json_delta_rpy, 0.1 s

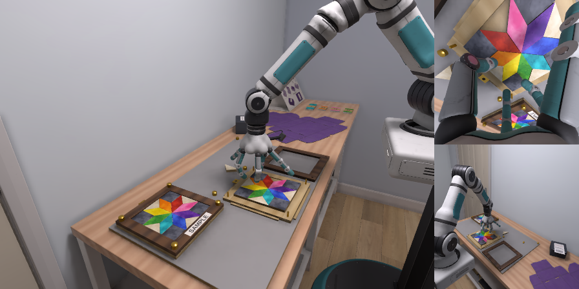R 537 212 82, -1 1 -100, 14 99 0, 62, tips 0 -39 147, 113 -37 129, 23 32 146, -23 32 146, -113 -37 129. Base. Camera 296 937 520, 43 -81 -40, -89 -46 -3

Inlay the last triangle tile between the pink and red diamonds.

{"arm": {"position": {"x": 24.5, "y": -16.0, "z": -0.8}, "rotation": {"roll": 0.1, "pitch": -0.1, "yaw": -0.7}}}
